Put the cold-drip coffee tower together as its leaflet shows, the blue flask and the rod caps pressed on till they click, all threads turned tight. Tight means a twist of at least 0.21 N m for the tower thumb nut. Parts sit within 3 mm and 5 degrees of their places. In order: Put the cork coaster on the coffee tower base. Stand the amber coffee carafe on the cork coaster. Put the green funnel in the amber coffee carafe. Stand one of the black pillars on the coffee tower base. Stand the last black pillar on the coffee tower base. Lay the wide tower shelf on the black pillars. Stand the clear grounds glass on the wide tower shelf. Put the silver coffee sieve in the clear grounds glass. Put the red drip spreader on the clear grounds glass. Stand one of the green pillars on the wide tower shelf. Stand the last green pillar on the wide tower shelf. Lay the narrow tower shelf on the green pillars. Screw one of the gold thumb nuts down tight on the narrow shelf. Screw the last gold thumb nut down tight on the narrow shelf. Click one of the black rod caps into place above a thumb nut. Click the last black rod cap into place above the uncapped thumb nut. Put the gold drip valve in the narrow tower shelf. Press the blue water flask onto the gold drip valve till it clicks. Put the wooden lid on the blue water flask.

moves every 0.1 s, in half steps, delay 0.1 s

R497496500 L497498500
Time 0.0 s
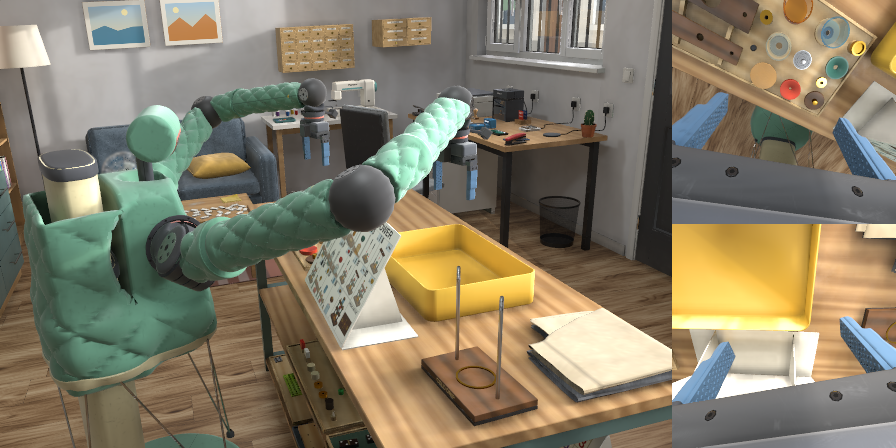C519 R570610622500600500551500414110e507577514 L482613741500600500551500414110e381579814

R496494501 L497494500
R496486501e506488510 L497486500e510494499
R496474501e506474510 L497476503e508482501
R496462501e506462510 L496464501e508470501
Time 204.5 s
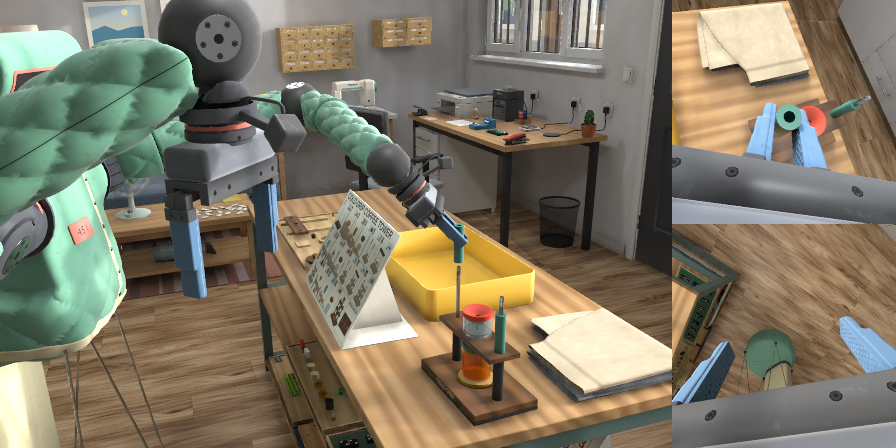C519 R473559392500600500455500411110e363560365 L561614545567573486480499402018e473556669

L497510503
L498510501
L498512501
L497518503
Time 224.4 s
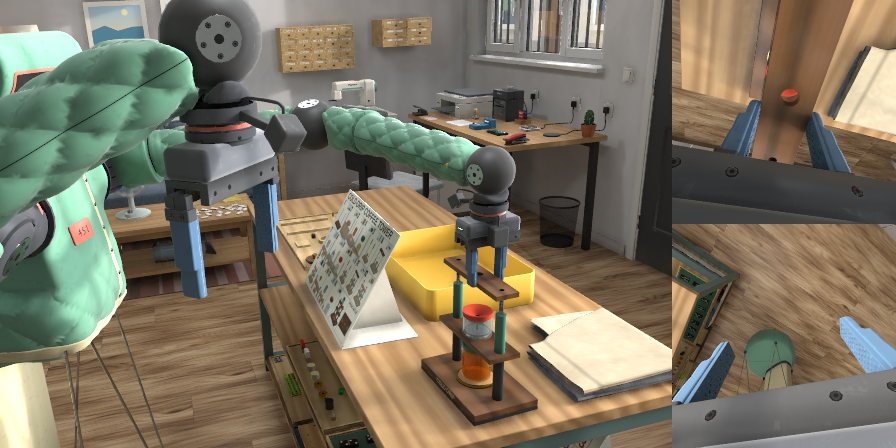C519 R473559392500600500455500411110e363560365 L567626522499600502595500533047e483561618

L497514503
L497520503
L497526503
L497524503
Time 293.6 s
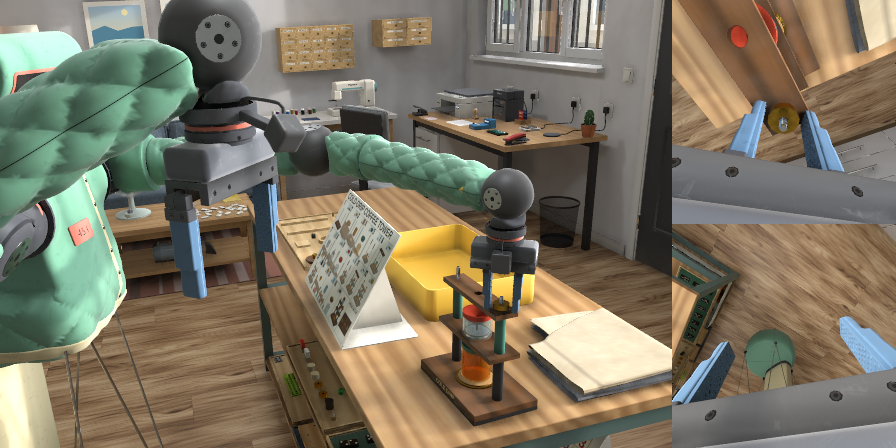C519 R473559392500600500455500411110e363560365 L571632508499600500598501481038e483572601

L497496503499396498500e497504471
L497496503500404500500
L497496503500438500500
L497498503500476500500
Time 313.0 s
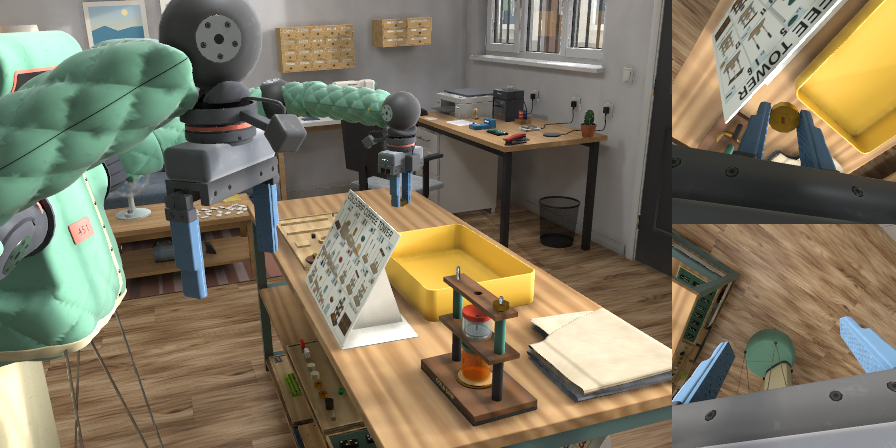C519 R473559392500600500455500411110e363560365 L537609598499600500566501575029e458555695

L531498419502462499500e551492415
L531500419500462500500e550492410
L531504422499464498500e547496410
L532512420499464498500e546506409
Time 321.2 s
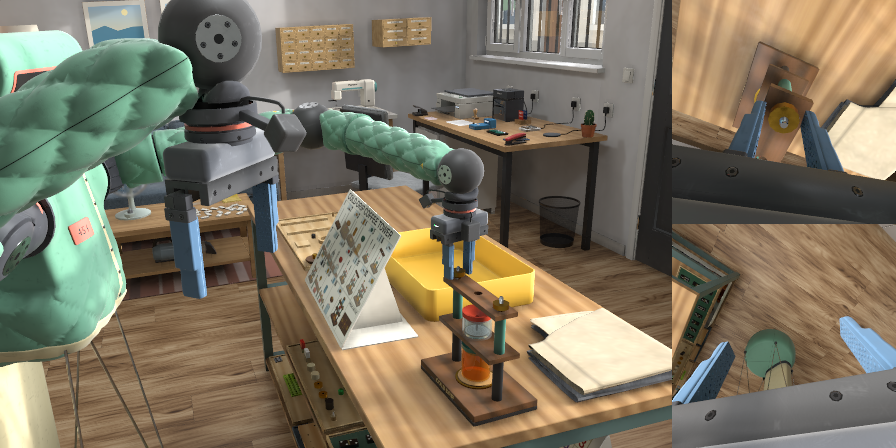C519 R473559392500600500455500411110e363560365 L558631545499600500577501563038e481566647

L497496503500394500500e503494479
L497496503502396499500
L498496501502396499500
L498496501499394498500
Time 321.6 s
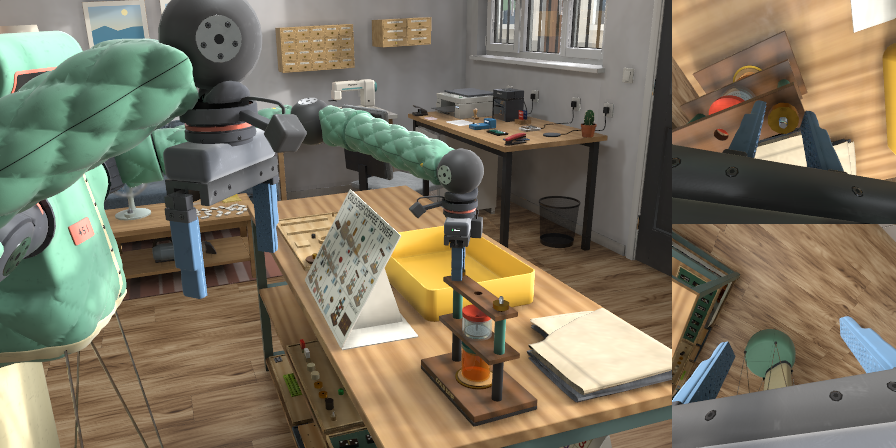C519 R473559392500600500455500411110e363560365 L558631545500600500509500600038e481563646

L497496503499396498500
L497496503500396500500
L497498503500398500500e505496475
L497498503500398500500
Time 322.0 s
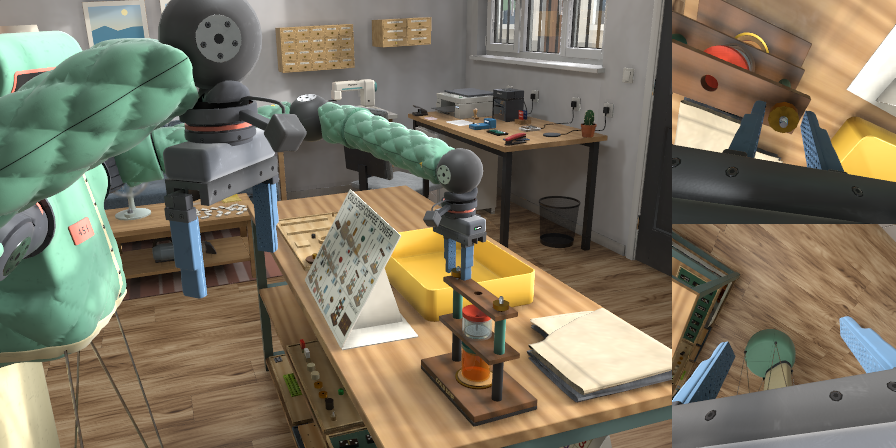C519 R473559392500600500455500411110e363560365 L558631545500600500436500577038e480560646

L498496501500420500500
L498496501500460500500
hold
hold
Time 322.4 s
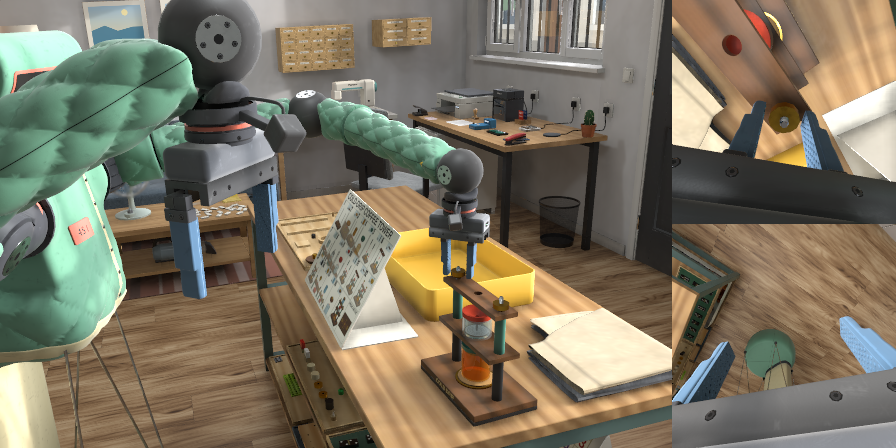C519 R473559392500600500455500411110e363560365 L559631545500600500413500548038e480558645

L497498503500502500482
hold
hold
L497496503
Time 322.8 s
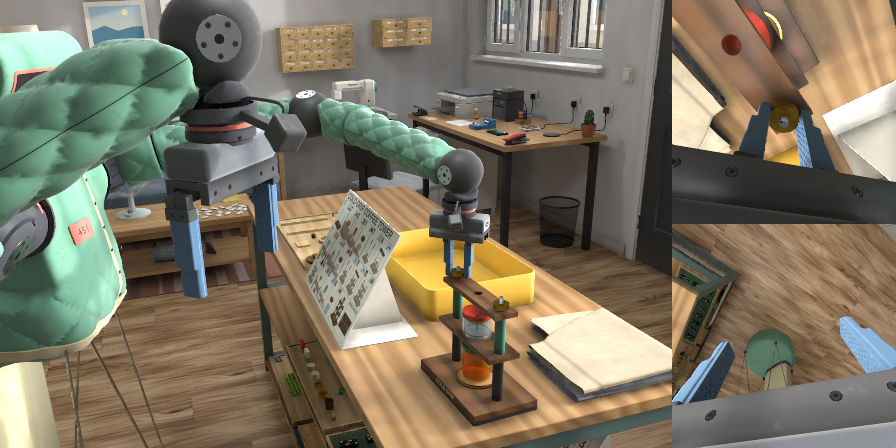C519 R473559392500600500455500411110e363560365 L559631545500600500413500549027e480559645

L497496503500524500500
L497496503500564500500
L497496503500594500490
L497496503500606500500e506522485
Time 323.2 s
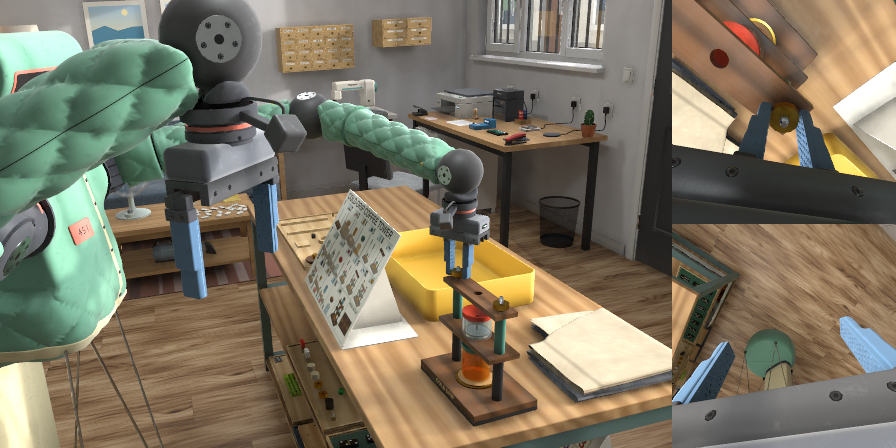C519 R473559392500600500455500411110e363560365 L559631545500600500440500580027e480560646

L497496503500604500500
L497496503500606500500
L497496503498606501500
L497496503500604500500
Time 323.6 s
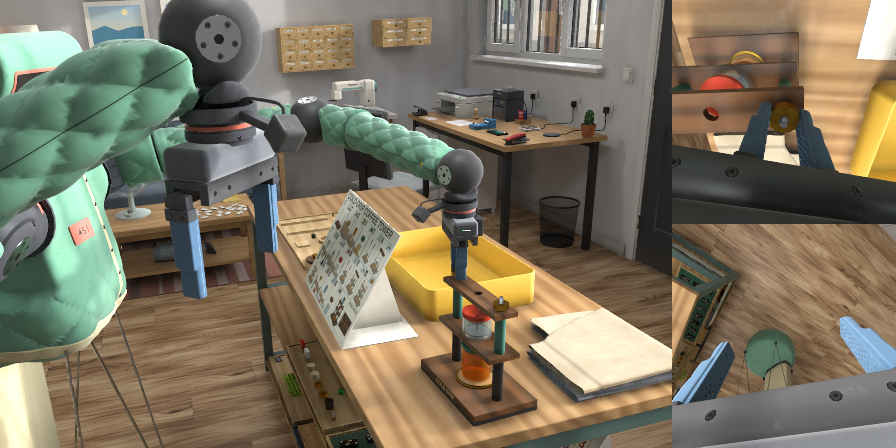C519 R473559392500600500455500411110e363560365 L559631545500600500514500599027e481563647

L497496503500606500500
L497496503500604500500e507516478
L495496504500608500500
L495496504500604500500
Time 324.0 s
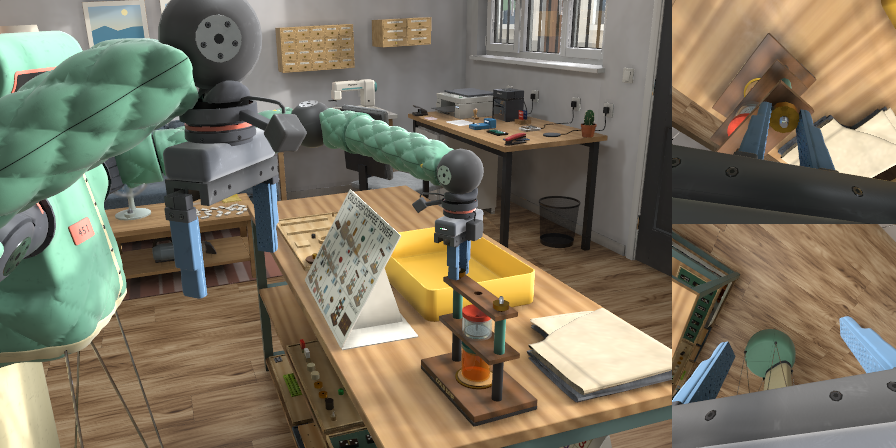C519 R473559392500600500455500411110e363560365 L559631545500600500580500560027e481565647

L495496504500606500500
L495496504500604500500
L497496503500606500500
L498496504500606500500
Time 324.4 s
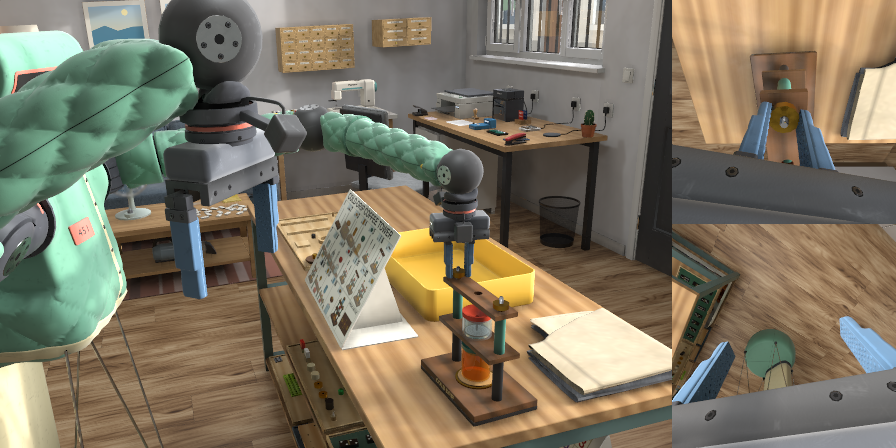C519 R473559392500600500455500411110e363560365 L558631545500600500599500484027e481568647

L498496504500604500500e504512480
L498496504500604500500
L498496504500604500500
L498496504500606500500
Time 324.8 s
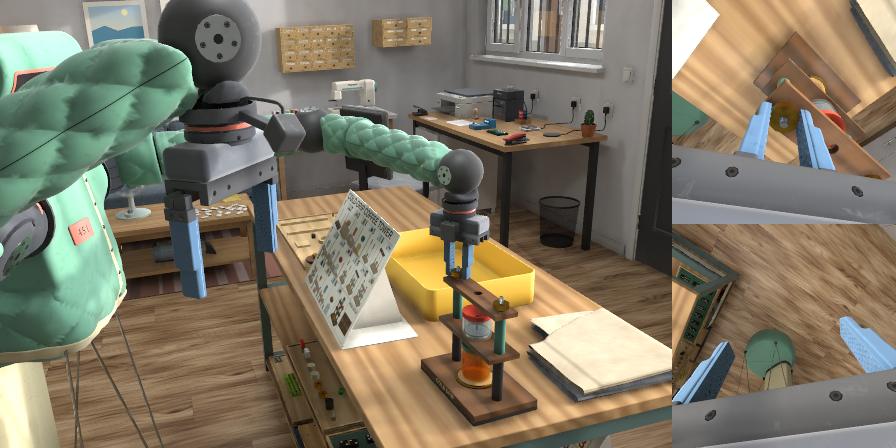C519 R473559392500600500455500411110e363560365 L558631545500600500559500419027e481569647

L498496504500604500500
L498496504500608500500
L498496504500604500500
L498496504500604500500
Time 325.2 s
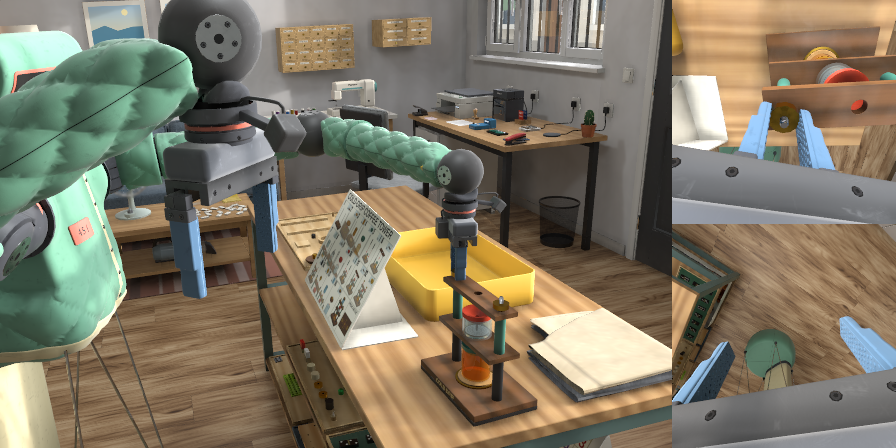C519 R473559392500600500455500411110e363560365 L558631545500600500484500401027e481572647

L498496504500582500500e506504476
L497496503500540500500
hold
hold
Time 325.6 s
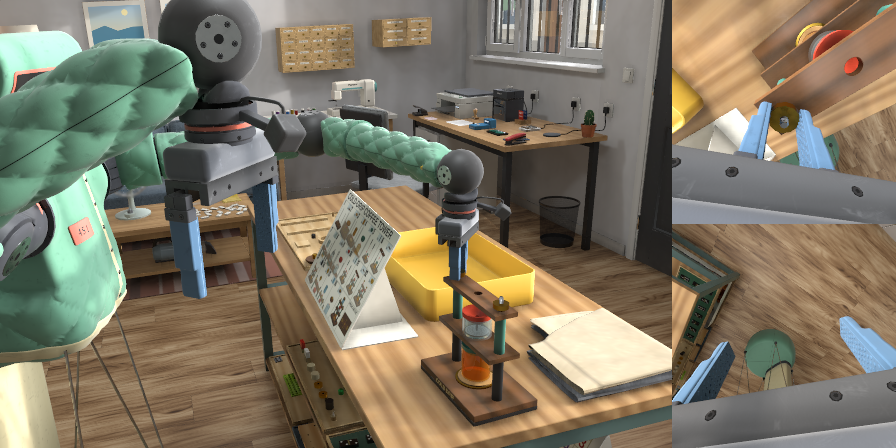C519 R473559392500600500455500411110e363560365 L558631545500600500449500414027e481571647

L497496503500500500511
hold
hold
hold
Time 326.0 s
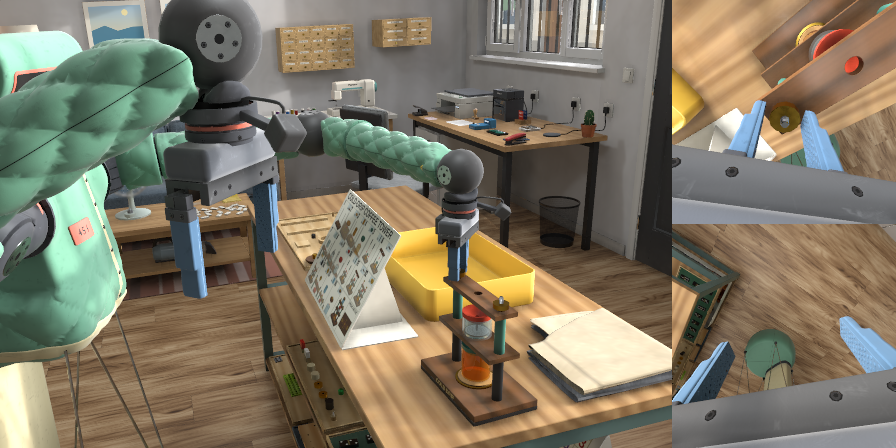C519 R473559392500600500455500411110e363560365 L558631546500600500449500414038e481571647

L498498501500492500500
L498498501500456500500
L498496501500416500500
L497496503500400500500
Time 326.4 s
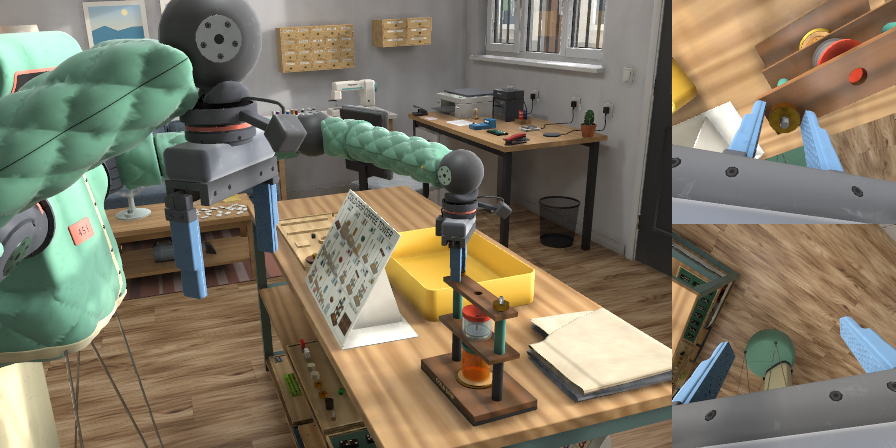C519 R473559392500600500455500411110e363560365 L558631545499600500480500402038e481571647

L497496503500398500500
L497496503500396500500
L497496503500396500500
L497498503502394499500
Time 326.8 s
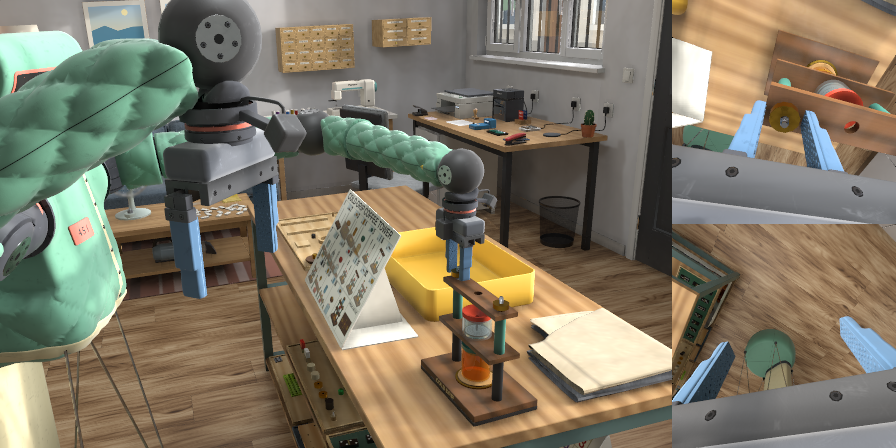C519 R473559392500600500455500411110e363560365 L558631545499600500554500416038e481570647

L498498501502394499500
L498498501499394498500e504498480
L498498501499394498500
L497496503500396500500
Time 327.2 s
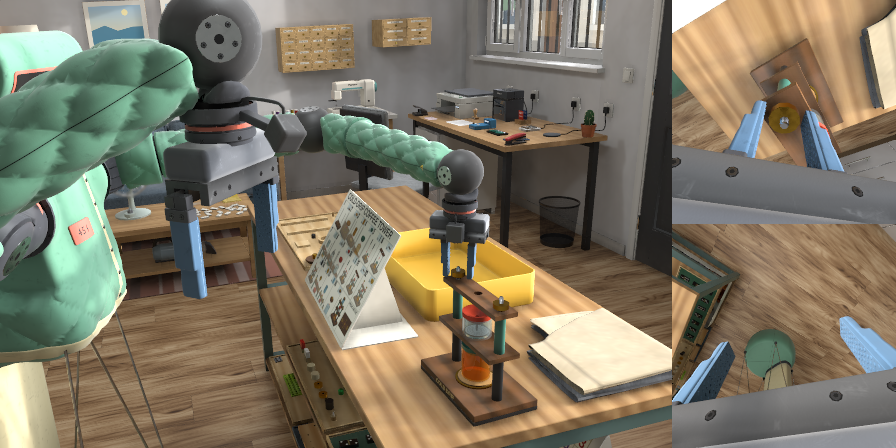C519 R473559392500600500455500411110e363560365 L558631545500600500598500478038e481568647

L497496503500394500500
L498496504500396500500
L497496503500396500500e505496478
L498496501499394498500
